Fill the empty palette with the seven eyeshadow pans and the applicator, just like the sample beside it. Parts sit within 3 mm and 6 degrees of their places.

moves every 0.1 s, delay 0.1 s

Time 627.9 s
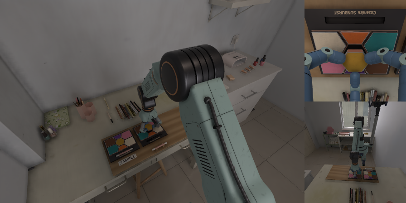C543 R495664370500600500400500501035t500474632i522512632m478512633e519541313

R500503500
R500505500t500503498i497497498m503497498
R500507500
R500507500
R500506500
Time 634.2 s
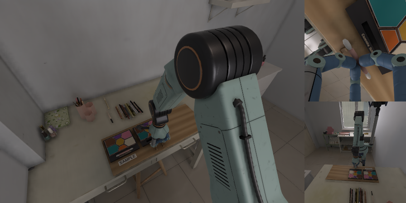C543 R506664350500600499551500586005t500493633i514508633m493504634e524531304

R491504516
R496503507
R499501502
hold
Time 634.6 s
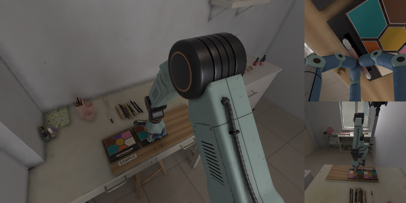C543 R504665354500600499551500586005t500493633i514508633m493504634e523533306

hold
R500502501501498500500
R500504501
R500506500500499500500
R500507500
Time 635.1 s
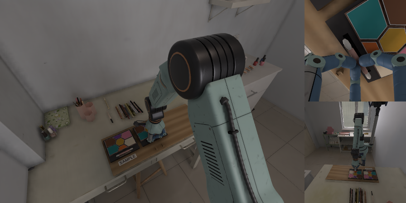C543 R504667355500600500550500587005t500493633i514508633m493504634e523534307

R500506501
R500505501
R500503500
R500502499m504498497
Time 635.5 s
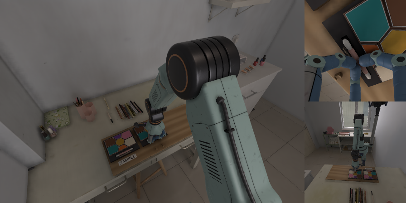C543 R504669355500600500550500587005t500493633i514508633m493504634e522535308

Rt500500499i498499499m501499498
Rt500494499i500500499m496502499
Rt500490500i501501500m492505499
Rt500491500i502501500
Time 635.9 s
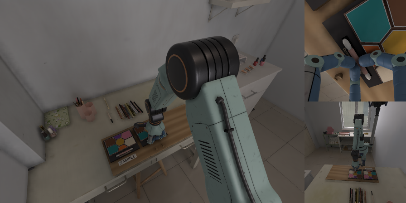C543 R504669355500600500550500587008t500489633i513508632m491504633e522535308

hold
hold
hold
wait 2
R500496500
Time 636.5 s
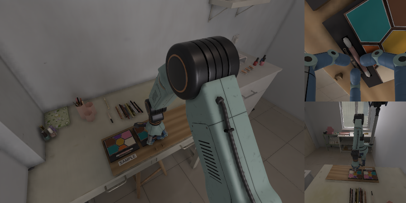C543 R504669355500600500550500587019t500482633i515509632m485509632e522535308

R501492500t500494500i505503500m495503500
R501487499502500501500t500485501i515509504m484509504
R501483499504500502500t500483506i517510507m483510507
R501478496507500503500t500487505
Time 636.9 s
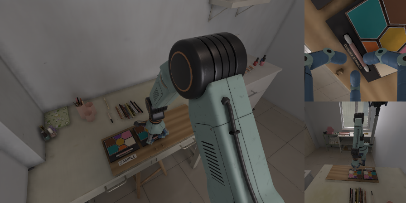C543 R504664354499600503550498587045t500470635i527515636m473516636e524532304

R502473494509500503500
R503472492509499504500t500498501
R504474491509499504500
R505475489510500504500
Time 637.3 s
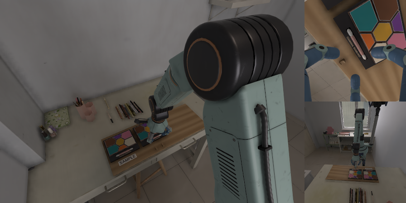C543 R505652352493598517549489586058t500464639i533519639m468519639e529522292

R506476487510500504500
R505480487508500503500
R505484489506500502500t500498501
R503489492504500502500
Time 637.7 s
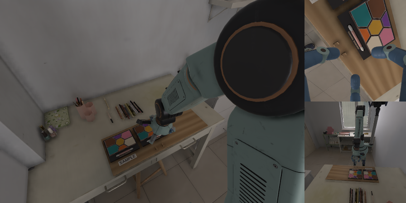C543 R507643347488595529550480584059t500463639i533519639m468519639e534515279

R502494495503500501500t500499501
R501498498
hold
hold
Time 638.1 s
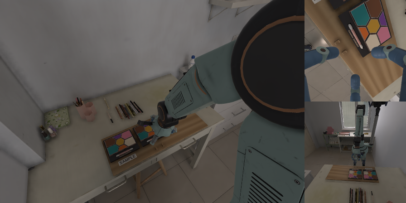C543 R508642345487594532550478584060t500462640i533519639m467519639e535514276

hold
hold
hold
hold
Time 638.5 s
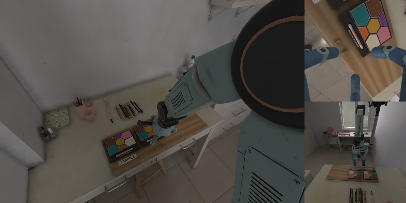C543 R508642345487594532550479584060t500462640i533519639m467519639e535514276

hold
hold
hold
hold
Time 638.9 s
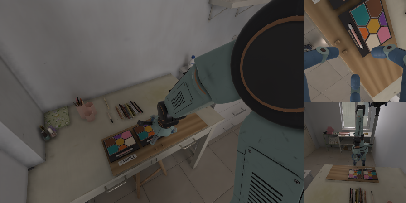C543 R508642345487594532550479584060t500462640i533519639m467519639e535514276

done
